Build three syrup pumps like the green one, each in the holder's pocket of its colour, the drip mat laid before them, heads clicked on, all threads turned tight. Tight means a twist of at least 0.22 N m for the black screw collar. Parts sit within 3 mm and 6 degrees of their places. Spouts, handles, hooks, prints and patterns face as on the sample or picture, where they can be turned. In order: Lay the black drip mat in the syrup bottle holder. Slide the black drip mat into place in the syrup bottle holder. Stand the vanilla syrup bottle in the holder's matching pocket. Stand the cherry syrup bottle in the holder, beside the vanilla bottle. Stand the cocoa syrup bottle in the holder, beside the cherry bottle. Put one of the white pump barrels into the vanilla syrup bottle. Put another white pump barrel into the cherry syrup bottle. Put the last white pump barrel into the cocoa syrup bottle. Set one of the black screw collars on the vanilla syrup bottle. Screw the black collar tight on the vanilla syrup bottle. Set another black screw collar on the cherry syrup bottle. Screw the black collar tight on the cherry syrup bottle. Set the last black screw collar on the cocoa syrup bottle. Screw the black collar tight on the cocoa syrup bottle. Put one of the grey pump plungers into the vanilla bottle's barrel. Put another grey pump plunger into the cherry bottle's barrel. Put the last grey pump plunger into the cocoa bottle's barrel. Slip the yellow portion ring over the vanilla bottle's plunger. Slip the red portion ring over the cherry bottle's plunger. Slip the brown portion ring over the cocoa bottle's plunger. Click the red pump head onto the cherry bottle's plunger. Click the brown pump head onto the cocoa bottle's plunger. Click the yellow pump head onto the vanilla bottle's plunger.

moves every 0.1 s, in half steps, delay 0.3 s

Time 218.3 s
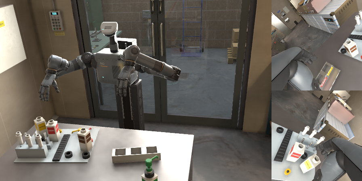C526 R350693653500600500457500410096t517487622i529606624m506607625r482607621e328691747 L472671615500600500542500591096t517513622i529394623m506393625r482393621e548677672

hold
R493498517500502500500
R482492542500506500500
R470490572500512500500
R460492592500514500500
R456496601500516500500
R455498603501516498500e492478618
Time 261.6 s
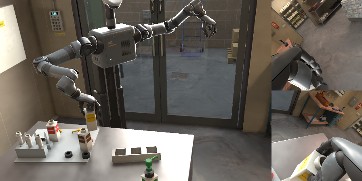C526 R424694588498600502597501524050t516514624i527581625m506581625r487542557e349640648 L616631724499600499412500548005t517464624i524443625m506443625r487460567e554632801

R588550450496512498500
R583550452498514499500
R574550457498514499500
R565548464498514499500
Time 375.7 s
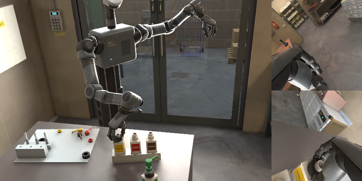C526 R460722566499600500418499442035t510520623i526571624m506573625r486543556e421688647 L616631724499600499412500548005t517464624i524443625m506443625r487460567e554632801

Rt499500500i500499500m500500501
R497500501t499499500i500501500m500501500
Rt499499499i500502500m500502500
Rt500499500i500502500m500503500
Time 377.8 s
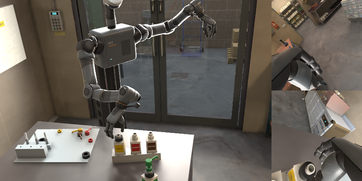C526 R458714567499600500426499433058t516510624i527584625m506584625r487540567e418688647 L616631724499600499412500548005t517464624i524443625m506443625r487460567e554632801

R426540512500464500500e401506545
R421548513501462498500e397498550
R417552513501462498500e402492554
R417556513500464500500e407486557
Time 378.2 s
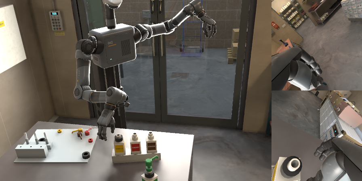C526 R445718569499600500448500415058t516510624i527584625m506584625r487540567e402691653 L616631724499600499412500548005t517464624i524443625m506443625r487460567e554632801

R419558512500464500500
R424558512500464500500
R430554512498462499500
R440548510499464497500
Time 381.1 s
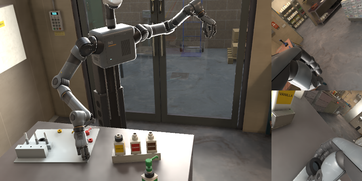C526 R409753574499600501518501402043t517516624i526576625m506575625r487540567e363681673 L616631724499600499412500548005t517464624i524443625m506443625r487460567e554632801

Rt501509498i500497499m500496498r500500499
Rt502519496i500494498m500492496r500500497
Rt502524495i499493498m500491496
R500490500500498500500t501517497m500492498r500500497
R500472500500494500500r500500497
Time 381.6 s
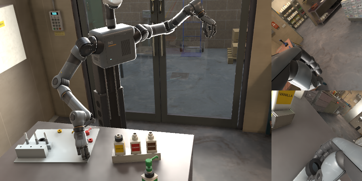C526 R409753574499600501518501402039t516516624i526571625m506571625r487540567e363681673 L616631724499600499412500548005t517464624i524443625m506443625r487460567e554632801

R505454498500484500500r500500497
R516440498501472498500r500500497e458450472
R529434497501466498500t501518497m500491497r500500497e458440461
R545430497500462500500t502519496i499491498
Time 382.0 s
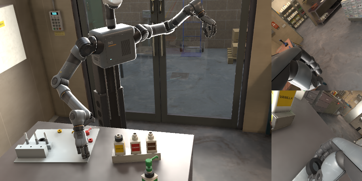C526 R409751574499600501520501402037t517518623i526572624m506571625r487541563e361680673 L616631724499600499412500548005t517464624i524443625m506443625r487460567e554632801

R559432494500460500500t502520496m500490497r500501497
R570430492500460500500t502522495i499489498m500489496
R577432491500462500500t502523495m500488496
R584434491503462499500r500501499
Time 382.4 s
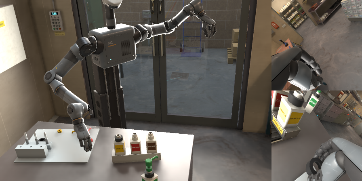C526 R415737574500600500542501409037t516519623i526572624m506571625r487541559e353669666 L616631724499600499412500548005t517464624i524443625m506443625r487460567e554632800

R590436492503462499500
R594440492500462500500
R597444491500462500500
R597448491501462498500
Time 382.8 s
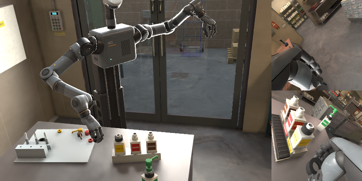C526 R432723572499600501567501425036t516519623i526572624m506571624r487542557e354659652 L616631724499600499412500548005t517464624i524443625m506443625r487460567e554632800

R597452491501460498500
R591458490500460500500
R586464492500462500500
R579472492501462498500
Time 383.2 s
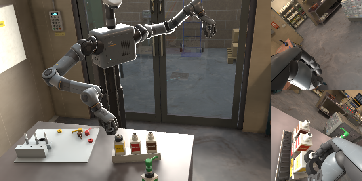C526 R453711570499600501585501447036t516519623i526572624m506571624r486542557e364656638 L616631724499600499412500548005t517464624i524443625m506443625r487460567e554632801

R570482494501462498500
R561488495498462499500
R545496497498464499500
R531502498500466500500
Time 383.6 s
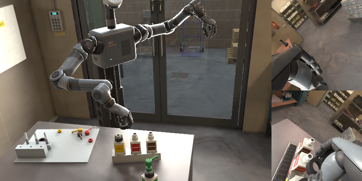C526 R471703568499600502597501474036t516519623i526572624m506571624r486542557e379657627 L616631724499600499412500548005t517464624i524443625m506443625r487460567e554632801

R516506498500474500500
R507508499500482500500
R502506501500490500500
hold
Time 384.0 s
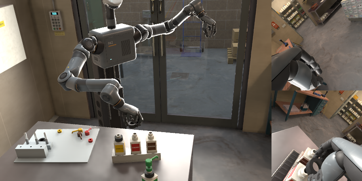C526 R482702567499600501600501501036t516519623i526572624m506571624r486542557e392657622 L616631724499600499412500548005t517464624i524443625m506443625r487460567e554632801

hold
R498500499500500500500
hold
R497508501497500497500
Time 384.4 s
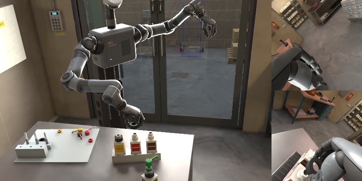C526 R483703567499600501599501510036t516519623i526572624m506571624r486542557e395657621 L616631724499600499412500548005t517464624i524443625m506443625r487460567e554632800

R497524503495500491500
R494538504495500487500
R494550504493500486500
R497550503494500489500
R498544504
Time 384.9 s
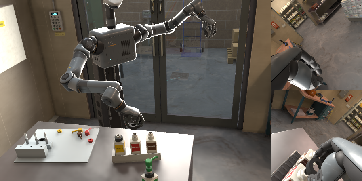C526 R483706567502600499599498511036t516519623i526572624m506571624r486542557e393658622 L616631724499600499412500548005t517464624i524443625m506443625r487460567e554632800

R500530500
R503518499
R503506497
R505502498
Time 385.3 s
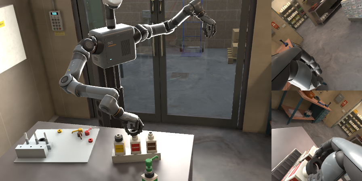C526 R482716568509599496599491511036t516519623i526572624m506571624r486542557e391664626 L616631724499600499412500548005t517464624i524443625m506443625r487460567e554632800

R503502499
R503504499
R503504497501500503500
R503502497505500509500
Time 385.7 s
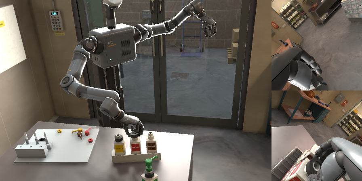C526 R483718567509599496599491511036t516519623i526572624m506571624r486542557e392664626 L616631724499600499412500548005t517464624i524443625m506443625r487460567e554632800

R501500498509500515500
R501500498509500515500
R500502500504500510500
R499504502502500505500
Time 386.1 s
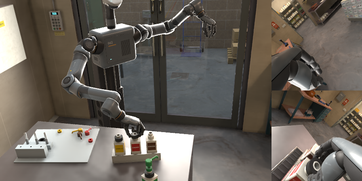C526 R483719567506600497599494511036t516519623i526572624m506571624r486542557e394664625 L616631724499600499412500548005t517464624i524443625m506443625r487460567e554632800

R497502501
hold
Rt503523495m500489497r500501500
hold
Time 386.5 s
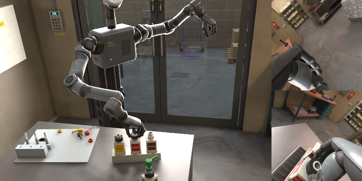C526 R483720567499600502599501511036t516519623i526572624m506571624r486542557e398662623 L616631724499600499412500548005t517464624i524443625m506443625r487460567e554632801

hold
R500502500
R500502500498502499500
R500502500498516499500
R500502500500536500500
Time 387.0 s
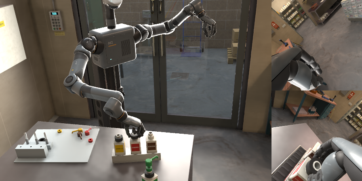C526 R483720567499600502599501511036t517519623i526572624m506571625r486543557e398662623 L616631724499600499412500548005t517464624i524443625m506443625r487460567e554632800

R500502500500564500500e466530529
R500502500500588500500e468548545
R502502501500600500500
R502502501500606500500
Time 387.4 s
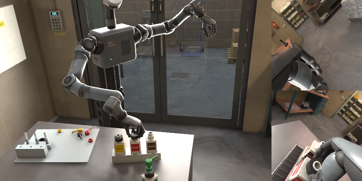C526 R483720567499600501600501492036t517519623i526572624m506571625r486543557e395663624 L616631724499600499412500548005t517464624i524443625m506443625r487460567e554632800

R502502501498608499500
R502502501497610501500
R502502501499610502500
R503502499500610500500
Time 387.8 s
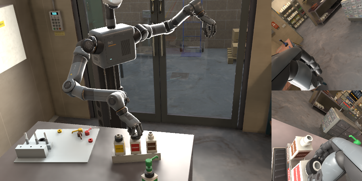C526 R483720567500600502569501427036t516519623i526572624m506571625r486543557e392674633 L616631724499600499412500548005t517464624i524443625m506443625r487460567e554632801

R503502499500610500500
R503502499499610502500
R500502500499610502500
R500502500501608503500e612470492
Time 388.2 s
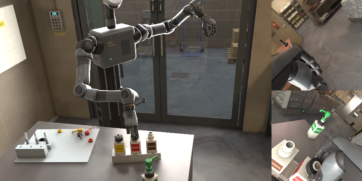C526 R483720566501600501494501400036t516519623i526572624m506571625r486543557e406683640 L616631724499600499412500548005t517464624i524443625m506443625r487460567e554632801

R502502501501592503500e593458485
R502500501499574502500
R500500500499544502500
R499502502502518501500
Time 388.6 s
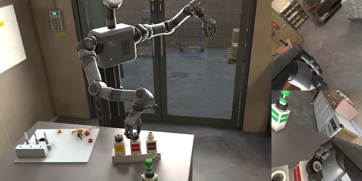C526 R483720566500600500425500433036t516519623i526572624m506571625r486543557e429681640 L616631724499600499412500548005t517464624i524443625m506443625r487460567e554632801

hold
hold
hold
R501500498500498500500t503517496i499492498m500492497
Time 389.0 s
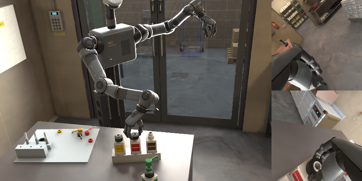C526 R483720567499600500410499456036t516519623i526572624m506571625r486543557e439675639 L616631724499600499412500548005t517464624i524443625m506443625r487460567e554632801

R500500500500494500500t501506499i500497499m500497499
R500500500500484500500t500499500i500501500m500501500
R500500500500468500500i500501500m500501500
R498500499501438498500t499498500i500502500m500502500e430532501
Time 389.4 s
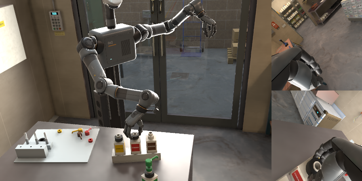C526 R483720567499600500411499455037t517519623i526572624m506571625r486543557e439675639 L616631724499600499412500548005t517464624i524443625m506443625r487460567e554632801

R498502499501408498500t500498500i500502500m500502500
R499502502500394500500t500495500i501505500m500507500r500499502
R499500502500392500500t500496500m500507500r500499505e386512498
R499500502501394498500t500499500m500505500r500499505
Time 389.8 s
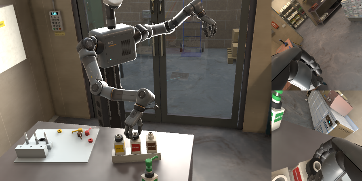C526 R483720567500600500431500428041t516516623i526574624m506574625r486543557e432679639 L616631724499600499412499548005t517464624i524443625m506443625r487460567e554632801

R499500502501394498500i500502500m500501500r500499505
R500500500501394498500r500499505e408472486
R501498498501392498500r500499504
R501498498502394496500r500499503
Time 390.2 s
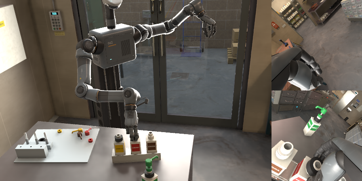C526 R483720567499600501503501400050t516513623i526579624m506580625r487542561e408683639 L616631724499600499412500548005t517464624i524443625m506443625r487460567e554632800

R498498499502396496500
R497498497501396498500
R500498496501398498500
R500496496501400498500
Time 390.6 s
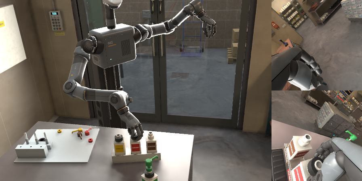C526 R483721567499600501574502432050t517514623i527579624m506580625r487541566e392675634 L616631724499600499412500548005t517464624i524443625m506443625r487460567e554632800

R502496496503398499500
R503496499503396499500
R503494499503394499500
R503494499503410499500
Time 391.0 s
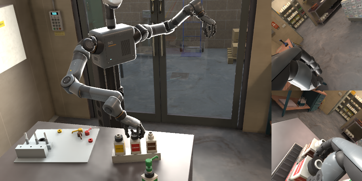C526 R482721567498600500600502501050t517514623i527579624m506580625r487540566e393664625 L616631724499600499412500548005t517464624i524443625m506443625r487460567e554632801

R504494500503432499500
R501496503502460501500
hold
hold
